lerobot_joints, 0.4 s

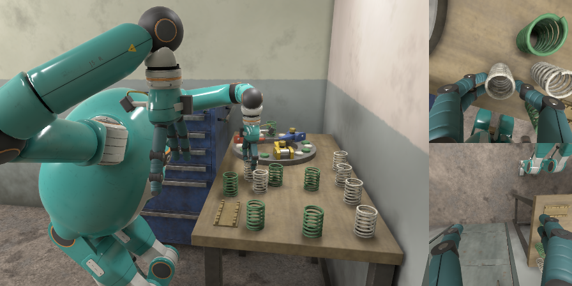R joints 109 120 -44 113 124 -115 -58, 328 -418 1069, 0 0 -100, 0 100 0, 126, tips 0 -75 146, 12 74 147, -12 74 147. L joints 109 64 -64 119 -84 95 8, 441 130 866, 0 0 -100, 30 -95 0, 44, tips 0 31 145, 12 -30 147, -12 -30 146. Torso joints 352. Base. Camera 503 -920 1287, -17 93 -31, 98 17 -2
{"right_j1.pos": 108.8, "right_j2.pos": 120.1, "right_j3.pos": -44.1, "right_j4.pos": 113.2, "right_j5.pos": 124.0, "right_j6.pos": -115.1, "right_j7.pos": -57.7, "right_grip.pos": 100, "right_thumb_x.pos": 0.0, "right_thumb_y.pos": -74.9, "right_thumb_z.pos": 145.6, "right_index_x.pos": 11.5, "right_index_y.pos": 73.6, "right_index_z.pos": 146.7, "right_middle_x.pos": -11.5, "right_middle_y.pos": 73.6, "right_middle_z.pos": 146.7, "left_j1.pos": 108.9, "left_j2.pos": 64.2, "left_j3.pos": -64.1, "left_j4.pos": 119.1, "left_j5.pos": -83.7, "left_j6.pos": 95.0, "left_j7.pos": 7.8, "left_grip.pos": 35, "left_thumb_x.pos": 0.0, "left_thumb_y.pos": 30.8, "left_thumb_z.pos": 145.2, "left_index_x.pos": 11.5, "left_index_y.pos": -30.2, "left_index_z.pos": 146.6, "left_middle_x.pos": -11.5, "left_middle_y.pos": -29.5, "left_middle_z.pos": 146.3, "t1.pos": 352.4, "forward.pos": 0.0, "left.pos": 0.0, "turn_left.pos": 0.0}

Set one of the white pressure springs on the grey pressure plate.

{"right_j1.pos": 108.8, "right_j2.pos": 120.1, "right_j3.pos": -44.0, "right_j4.pos": 113.3, "right_j5.pos": 124.0, "right_j6.pos": -115.1, "right_j7.pos": -57.6, "right_grip.pos": 100, "right_thumb_x.pos": 0.0, "right_thumb_y.pos": -74.9, "right_thumb_z.pos": 145.6, "right_index_x.pos": 11.5, "right_index_y.pos": 73.6, "right_index_z.pos": 146.8, "right_middle_x.pos": -11.5, "right_middle_y.pos": 73.6, "right_middle_z.pos": 146.8, "left_j1.pos": 108.7, "left_j2.pos": 69.7, "left_j3.pos": -62.1, "left_j4.pos": 121.3, "left_j5.pos": -81.0, "left_j6.pos": 95.8, "left_j7.pos": 8.5, "left_grip.pos": 20, "left_thumb_x.pos": 0.0, "left_thumb_y.pos": 2.1, "left_thumb_z.pos": 134.6, "left_index_x.pos": 11.5, "left_index_y.pos": -6.3, "left_index_z.pos": 139.4, "left_middle_x.pos": -11.5, "left_middle_y.pos": -6.3, "left_middle_z.pos": 140.0, "t1.pos": 352.5, "forward.pos": 0.1, "left.pos": 0.0, "turn_left.pos": 0.0}
